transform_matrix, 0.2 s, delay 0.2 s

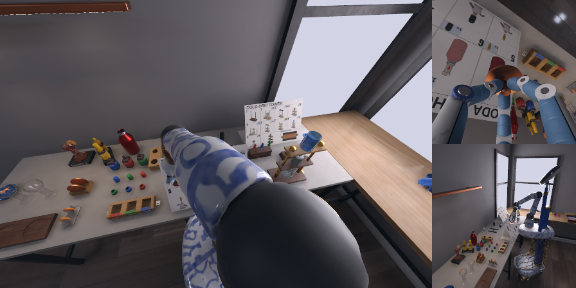R 342 94 271, 21 13 -97, 32 93 20, 9, tips 0 -10 146, 12 7 147, -11 7 146. Base. Camera 6 109 789, 56 -35 -75, -53 -85 0
matrix: -0.924 0.316 0.214 0.342 0.348 0.928 0.134 0.094 -0.156 0.199 -0.968 0.271; gripper: 0.009; thumb: 0.000 -0.010 0.146; index: 0.012 0.007 0.147; middle: -0.011 0.007 0.146
base: 0.000 0.000 0.000

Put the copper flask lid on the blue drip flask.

matrix: -0.901 0.373 0.224 0.305 0.405 0.906 0.122 -0.019 -0.157 0.201 -0.967 0.306; gripper: 0.000; thumb: 0.000 -0.002 0.142; index: 0.000 0.000 0.140; middle: -0.002 0.002 0.141
